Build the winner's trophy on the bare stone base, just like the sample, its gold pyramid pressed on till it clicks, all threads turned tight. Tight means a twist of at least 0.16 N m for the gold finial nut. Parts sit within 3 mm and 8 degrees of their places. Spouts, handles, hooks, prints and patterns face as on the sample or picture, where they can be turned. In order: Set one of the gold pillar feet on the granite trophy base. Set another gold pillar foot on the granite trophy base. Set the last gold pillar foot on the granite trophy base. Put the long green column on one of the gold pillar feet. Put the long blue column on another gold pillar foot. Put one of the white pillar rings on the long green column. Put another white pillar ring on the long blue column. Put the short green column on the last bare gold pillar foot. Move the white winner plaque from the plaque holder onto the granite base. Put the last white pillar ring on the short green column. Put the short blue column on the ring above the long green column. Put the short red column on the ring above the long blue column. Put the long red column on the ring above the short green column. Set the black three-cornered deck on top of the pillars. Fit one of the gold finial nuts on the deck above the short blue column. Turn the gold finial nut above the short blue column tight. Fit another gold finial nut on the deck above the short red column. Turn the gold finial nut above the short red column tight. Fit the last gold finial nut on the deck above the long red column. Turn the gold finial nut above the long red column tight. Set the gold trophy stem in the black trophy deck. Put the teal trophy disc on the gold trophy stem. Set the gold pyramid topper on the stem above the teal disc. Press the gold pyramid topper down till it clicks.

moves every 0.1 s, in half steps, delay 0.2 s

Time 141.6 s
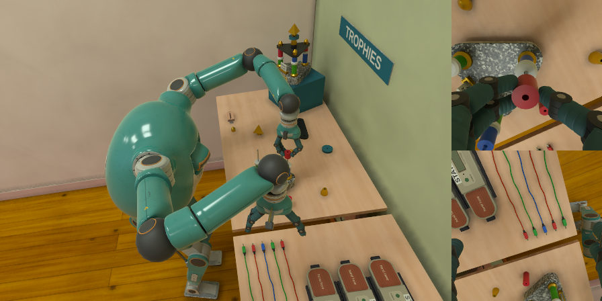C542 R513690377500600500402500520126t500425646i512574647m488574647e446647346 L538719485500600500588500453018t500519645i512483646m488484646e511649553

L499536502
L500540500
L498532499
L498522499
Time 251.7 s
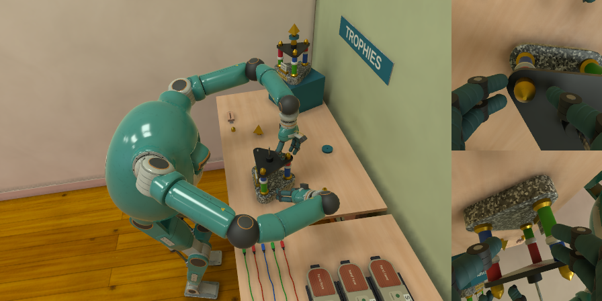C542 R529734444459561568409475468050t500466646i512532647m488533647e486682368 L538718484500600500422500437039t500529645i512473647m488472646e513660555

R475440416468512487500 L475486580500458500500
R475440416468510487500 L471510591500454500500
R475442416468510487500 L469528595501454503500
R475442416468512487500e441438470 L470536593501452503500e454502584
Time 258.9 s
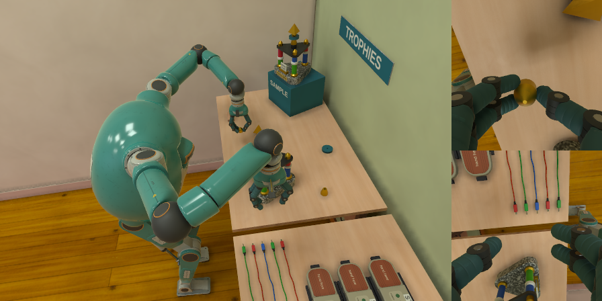C542 R512690401500600500400500495050t500466646i512532647m488533647e452648358 L493736550500600500600500492014t500517645i512485647m488485647e453664611

L531458414500462500500
L532456413500462500500
L530456412498462499500
L530458412498462499500
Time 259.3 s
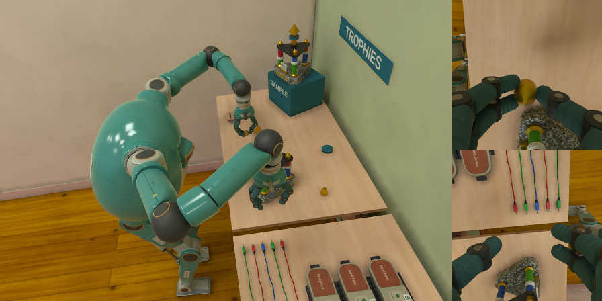C542 R512691401500600500400500495050t500466646i512532647m488533647e452648358 L500726530500600500598500521014t500517645i512485647m488485647e468662598

L530458412500462500500
L532460413500462500500e545474418
L531464414500462500500
L529472418500464500500
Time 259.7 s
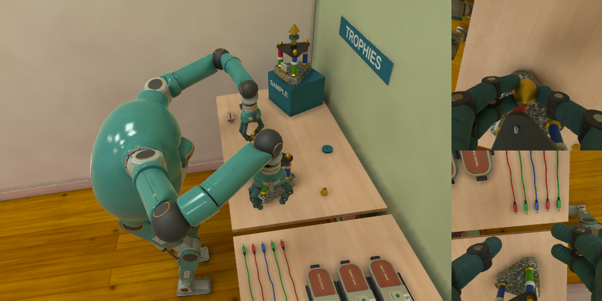C542 R512691401500600500400500495050t500466646i512532647m488533647e452648358 L506716511500600500588500548014t500517645i512485647m488485647e479658580

L521486436499472497500
L514502458499482497500
L508506482500490500500t500490496i500508497
L503502495
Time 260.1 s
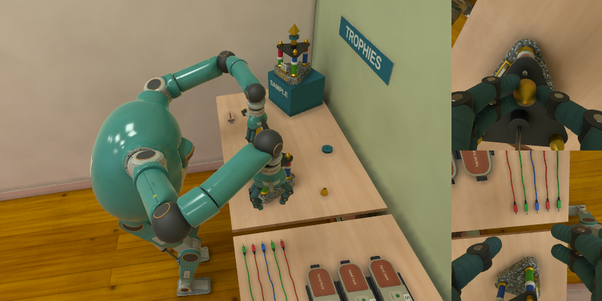C542 R512691401500600500400500495050t500466646i512532647m488533647e452648358 L511713496501600500575499566014t500517645i512485647m488485647e484656566

L500500500
hold
L499502502
L495506509
L490512518
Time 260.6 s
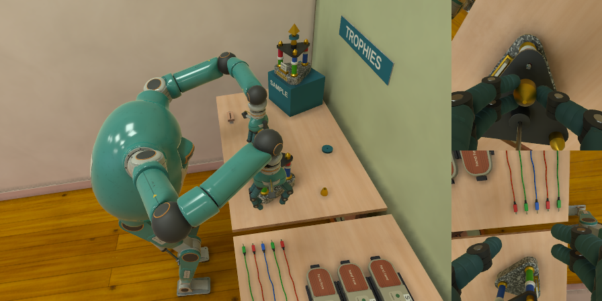C542 R512691401500600500400500495050t500466646i512532647m488533647e452648358 L511713496500600500574500567014t500517645i512485647m488485647e484656565

L489518517
L492518511
L497516505
L499514502
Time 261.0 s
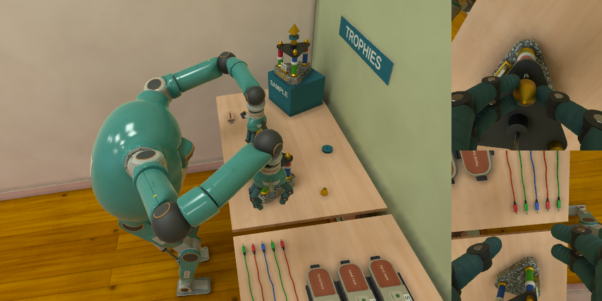C542 R512691401500600500400500495050t500466646i512532647m488533647e452648358 L509716499500600500574500567014t500517645i512485647m488485647e483658569

L500512500
L500510500
L500510500
L500512500
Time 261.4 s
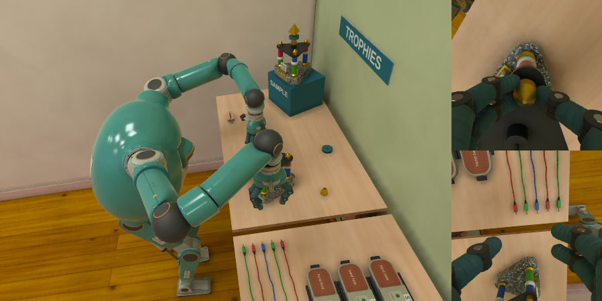C542 R512691401500600500400500495050t500466646i512532647m488533647e452648358 L509719499500600500574500567014t500517645i512485647m488485647e484659569

hold
hold
hold
L501502498500516500500t500488496i500510497m500509497
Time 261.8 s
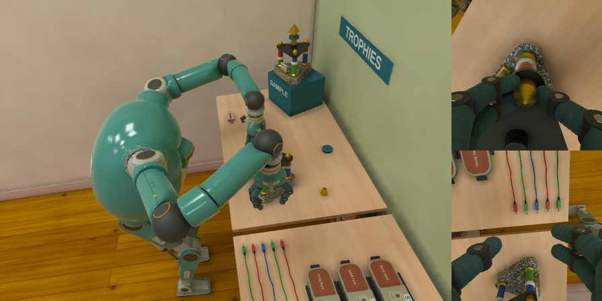C542 R512691401500600500400500495050t500466646i512532647m488533647e452648358 L509721499500600500574500567014t500517645i512486646m488485646e484660569

L501502498500536500500t500488495
L501502498500566500500t500487495i500511496m500510496
L501502498500590500500t500485494i500512495m500511496
L501502498500602500500
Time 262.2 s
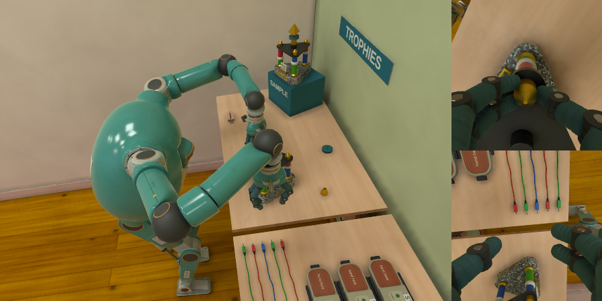C542 R512690401500600500400500495050t500466646i512532647m488533647e452648358 L509721499500600500586500551014t500517645i512486647m488486646e484661569

L503502499500604500500
L503502499500604500500
L501502498500604500500
L501502498500606500500e500504500
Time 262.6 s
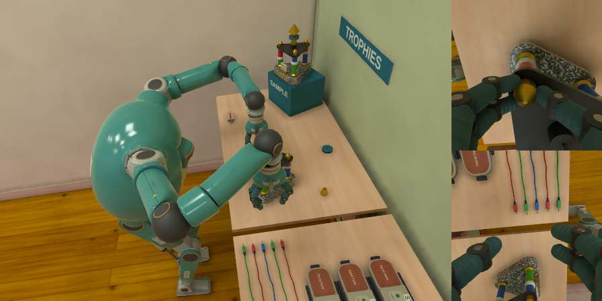C542 R512691401500600500400500495050t500466646i512532647m488533647e452648358 L509721499500600500597500477013t500516645i512486646m488486646e484663569

L504502497500606500500
L504502497500604500500
L501502498498604499500
L501502498497604501500
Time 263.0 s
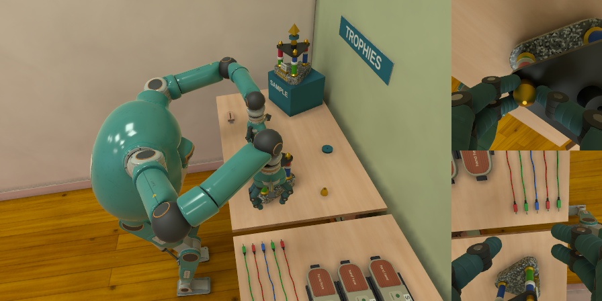C542 R512690401500600500400500495050t500466646i512532647m488533647e452648358 L509721498500600500552501414013t500516645i512485646m488485646e484664568

L503500499500604500500
L502500496500604500500
L502502496500604500500
L502502496498606499500
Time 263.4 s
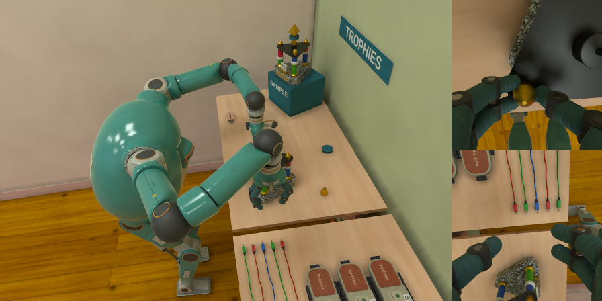C542 R512691401500600500400500495050t500466646i512532647m488533647e452648358 L509721498500600501476500403013t500516645i512486646m488485646e485666568

L501500498498606499500e500498500
L502500496500604500500
L502500496500604500500
L502500496499606502500
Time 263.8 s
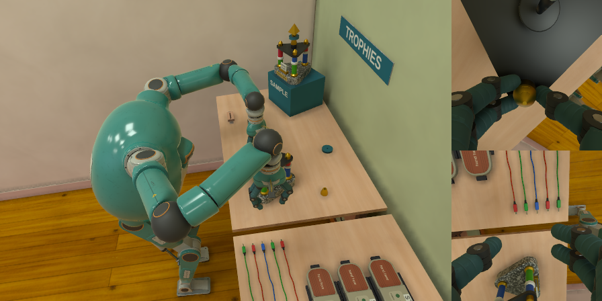C542 R512690401500600500400500495050t500466646i512532647m488533647e452648358 L508721499500600501414500449013t500516645i512486646m488485647e485666568

L501500498499606502500
L501500498497604501500
L501500498498606499500
L501500498500606500500
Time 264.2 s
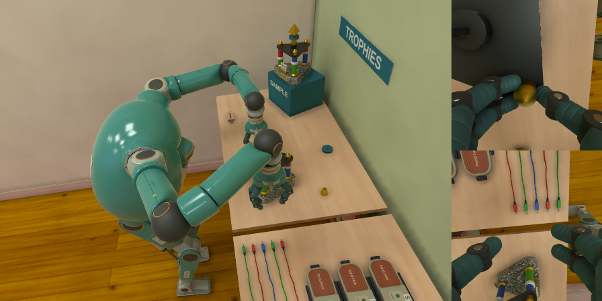C542 R512690401500600500400500495050t500466646i512532647m488533647e452648358 L508721499500600501403500526013t500516645i512486646m488486646e485668569

L499500497500598500500
L499500497500560500500
L499500497500522500500
hold
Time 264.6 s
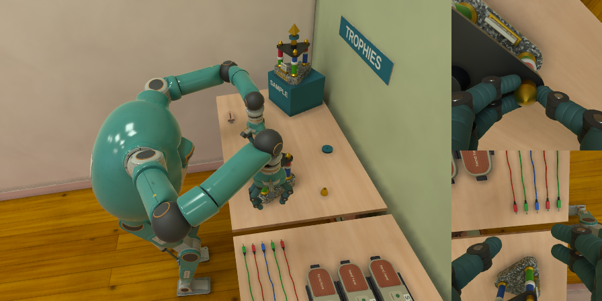C542 R512690401500600500400500495050t500466646i512532647m488533647e452648358 L509721499501600501445500584013t500517645i512486646m488486646e484668569

hold
R507512513504500502500t500505500i500495500m500495500 L499500497499494502500t500489496i500508498m500508497
R511526529508500507500t500506500i500494500 L499500497499490502500t500496499i500503499m500503499
R521542546515500510500t500506500m500494500 L499500497500478500500t500501500i500499500m500499500
